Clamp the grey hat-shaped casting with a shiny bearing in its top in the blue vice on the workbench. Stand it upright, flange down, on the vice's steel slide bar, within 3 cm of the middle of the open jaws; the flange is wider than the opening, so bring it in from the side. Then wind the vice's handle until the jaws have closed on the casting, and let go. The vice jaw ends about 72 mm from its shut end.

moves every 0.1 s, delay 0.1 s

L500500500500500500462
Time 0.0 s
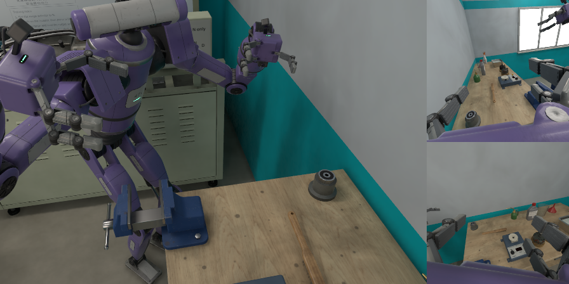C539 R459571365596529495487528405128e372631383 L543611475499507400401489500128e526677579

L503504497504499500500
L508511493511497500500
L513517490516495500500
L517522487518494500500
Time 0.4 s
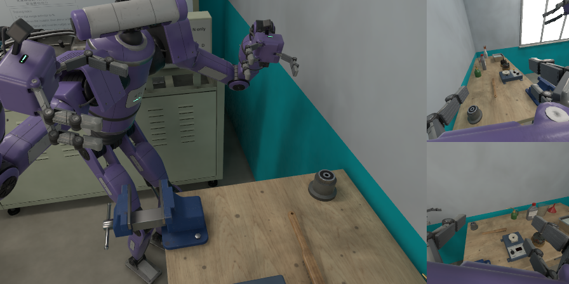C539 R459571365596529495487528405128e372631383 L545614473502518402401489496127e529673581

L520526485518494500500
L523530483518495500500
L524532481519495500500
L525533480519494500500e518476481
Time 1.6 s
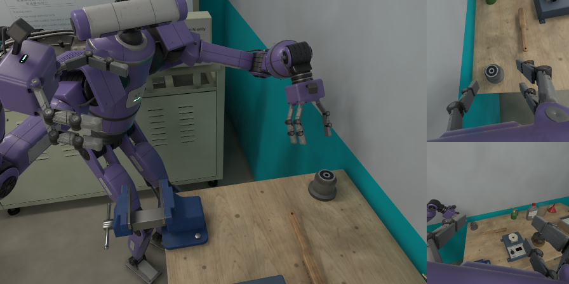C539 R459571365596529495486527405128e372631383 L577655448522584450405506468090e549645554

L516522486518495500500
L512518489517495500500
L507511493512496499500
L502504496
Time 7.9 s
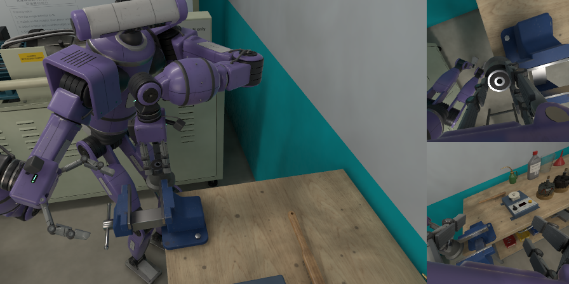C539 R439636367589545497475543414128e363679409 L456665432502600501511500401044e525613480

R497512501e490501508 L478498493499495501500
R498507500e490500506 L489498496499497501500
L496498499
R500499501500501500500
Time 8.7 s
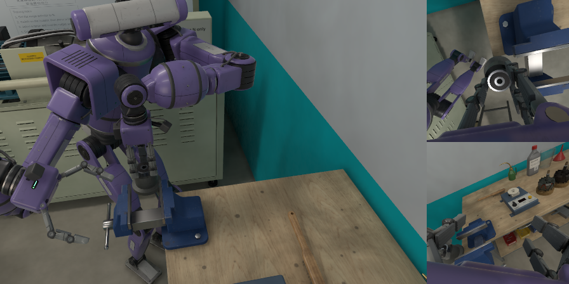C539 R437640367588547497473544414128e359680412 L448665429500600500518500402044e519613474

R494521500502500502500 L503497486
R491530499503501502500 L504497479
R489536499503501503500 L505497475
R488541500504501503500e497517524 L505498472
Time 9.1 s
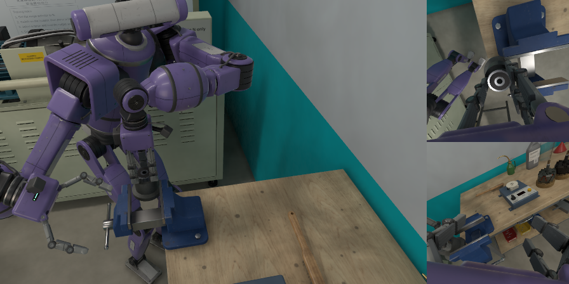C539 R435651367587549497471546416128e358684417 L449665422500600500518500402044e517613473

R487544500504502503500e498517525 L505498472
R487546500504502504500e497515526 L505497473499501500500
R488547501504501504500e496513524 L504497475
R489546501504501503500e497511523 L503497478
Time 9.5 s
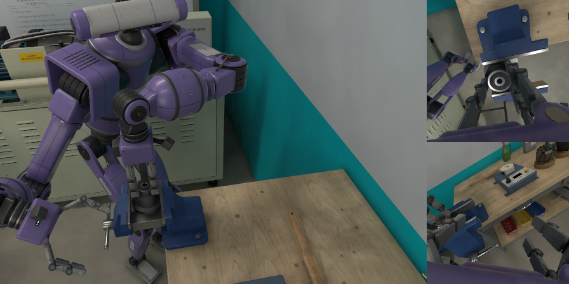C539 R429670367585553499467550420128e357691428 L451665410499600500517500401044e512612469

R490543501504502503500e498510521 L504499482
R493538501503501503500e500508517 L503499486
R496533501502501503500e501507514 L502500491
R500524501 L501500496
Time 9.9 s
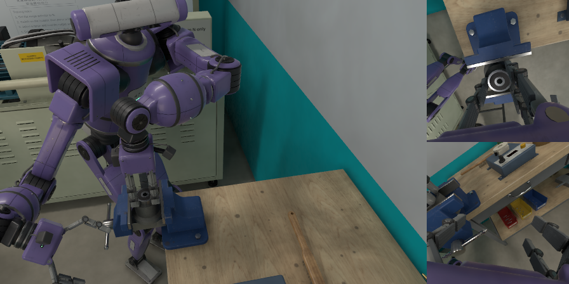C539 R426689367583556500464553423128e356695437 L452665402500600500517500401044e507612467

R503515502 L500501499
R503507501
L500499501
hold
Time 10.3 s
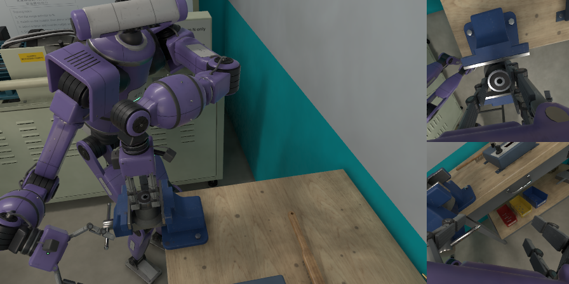C539 R426695367582557500463553423128e357697440 L453666401500600500517500401044e507612466

hold
L499501500501500499540
hold
hold
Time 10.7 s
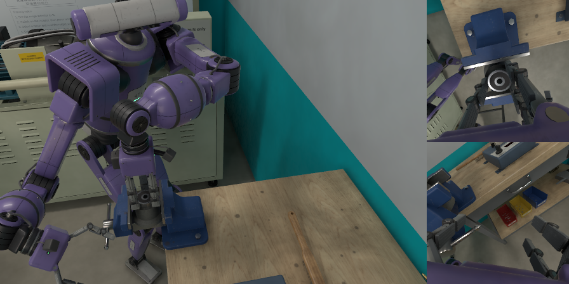C539 R426695367582557500463553423128e357697440 L453666402500600500517500401044e506612466

L500501500500500500500
hold
hold
R501501500 L500498500499500500500
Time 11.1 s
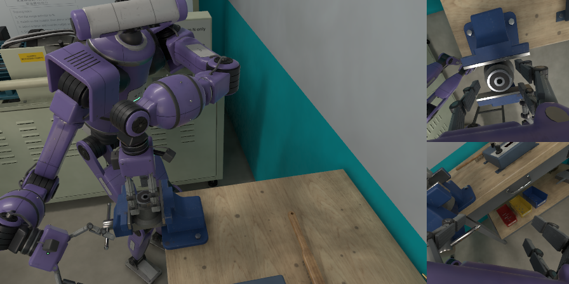C539 R426695367582557500463553423128e357697440 L453666402500600500517500401084e506612466

R504510498 L500492500494500500500
R506520496 L500483500487500500500
R505527497 L501473502484500501500
R502531500e508509511 L500467505484500501500
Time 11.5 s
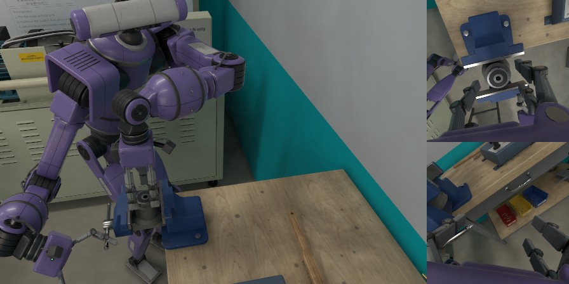C539 R428700366582557500463553424128e358698441 L453661402500599486517487402084e510611469

R498537507e507511520 L500469515485500501500
R497538514e503510527 L500474524485500500500
R495532523e500508532 L501481527485500500500
R494523530 L501488525485500501500
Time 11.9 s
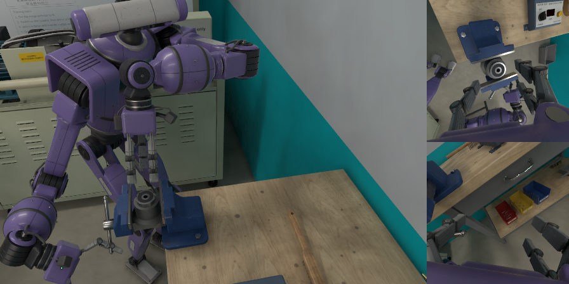C539 R428715370582557500463554424128e361702448 L453648409499593462517463409084e521605477

R493514536 L501492520485500501500
R493505539 L500494516486500500500
R493495540 L500496509492500500500
R493487538e494498536
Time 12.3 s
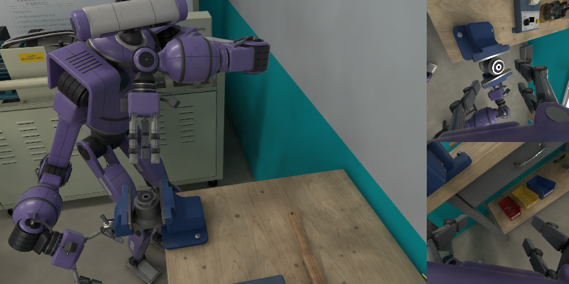C539 R425720385582558500462553424127e359704464 L453645418498582443518444419084e530606486

R493477533e493496528
R494468526e490494517
R494459515e487492501
R495455505e485491487
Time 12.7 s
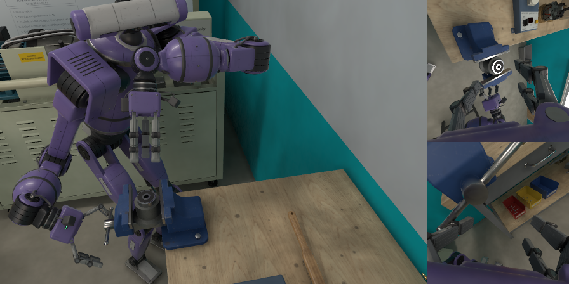C539 R422709398582558500463553424126e355702476 L453645418498582443518444419084e531606487

R498455492e486491472
R501459482e489492461
R507467473
R511476466
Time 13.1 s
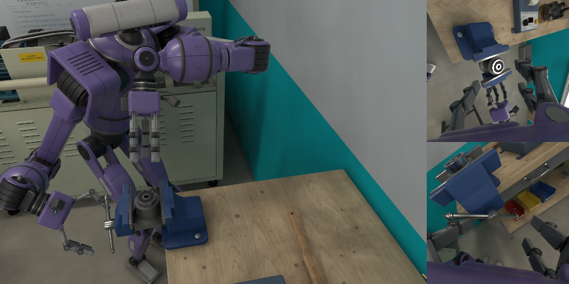C539 R421691394581558500463552423125e349698465 L453645418498582443518444419084e531606487

R512486459
R509498457
R507508460
R506515465e513501478
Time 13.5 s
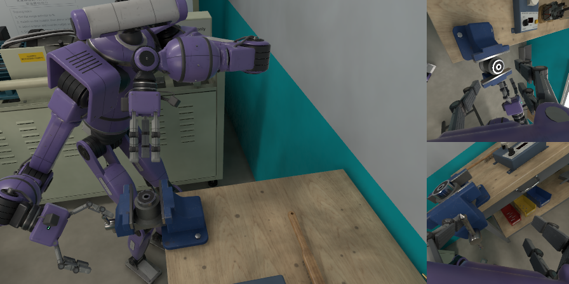C539 R425687377582557501464552423128e350695446 L453645418498582443518444419084e531606487

R508523473
R510531482
R508532490
R505528495
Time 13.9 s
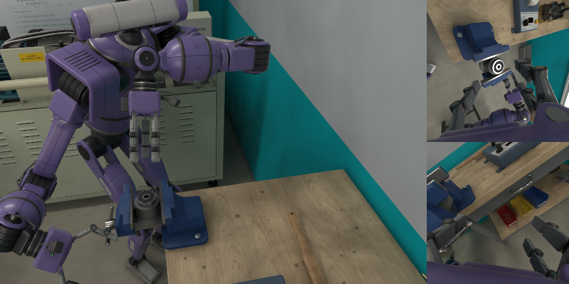C539 R429698367582557501464553423128e355696440 L453645418498582443518444419084e531606487

R502521499
R500518500e505506507
R498516500
hold
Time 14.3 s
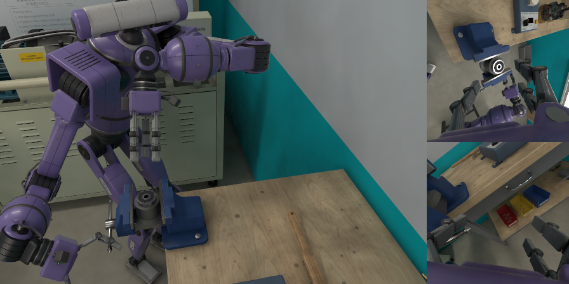C539 R431704366583556501463555425128e358698441 L453645418498582443518444419084e531606487

hold
R495510499
hold
hold
L499501497
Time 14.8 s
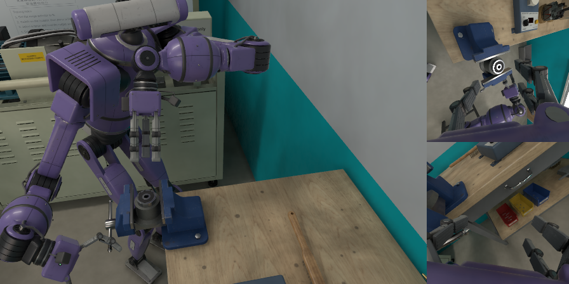C539 R431704366582557501462555426128e358699442 L453645418498582443518444419084e531606487

L498501496
hold
hold
hold
R492502499
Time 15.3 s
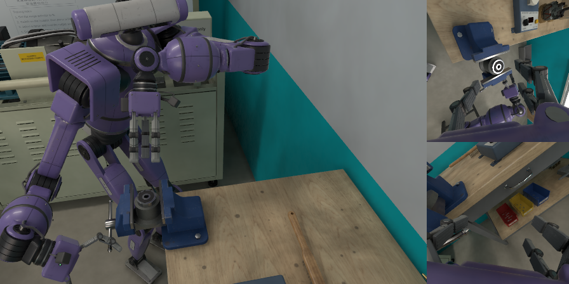C539 R431704366582558501462555426128e358699442 L453645418498582443518444419084e530606486

R488494499
R481485498
R474477498
R470475499
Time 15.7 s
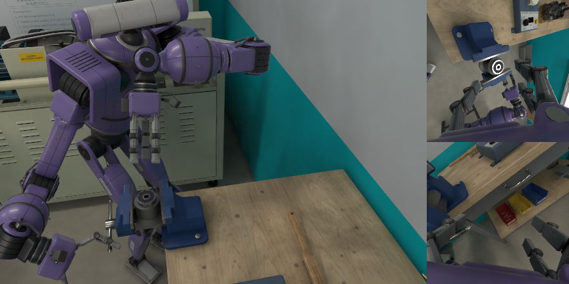C539 R427702366581558500461553425128e356697441 L453645417498582443518444419084e530606486

R473479500e488490498
R477484499e491492498 L501500500
R481488499e492493498
R489493499
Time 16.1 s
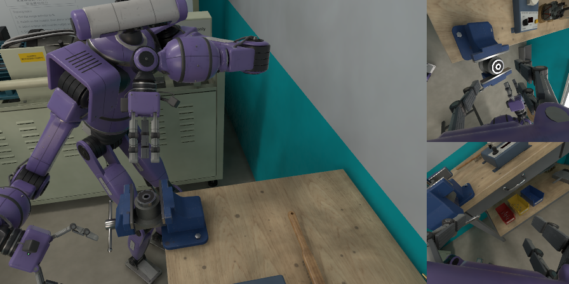C539 R415692365582558500463553424128e350692441 L453645417498582443518444419084e530606487

hold
hold
hold
hold
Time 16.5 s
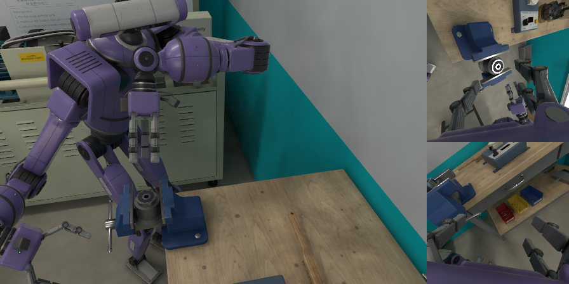C539 R413690365582557500463553423128e348691440 L453645417498582443518444419084e530606487

hold
hold
hold
hold
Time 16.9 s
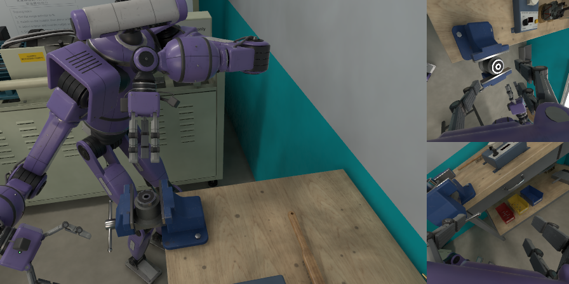C539 R413690365582557500463553423128e348691440 L453645417498582443518444419084e530606487

hold
hold
hold
hold
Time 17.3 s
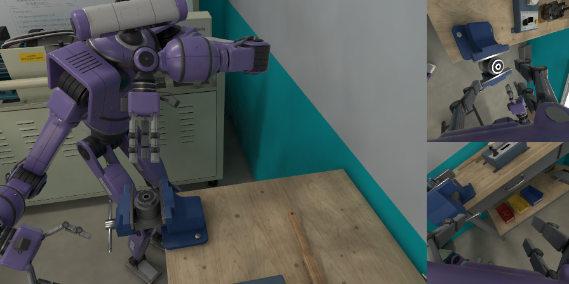C539 R413690365582557500463553423128e348691440 L453645417498582443518444419084e530606487

done
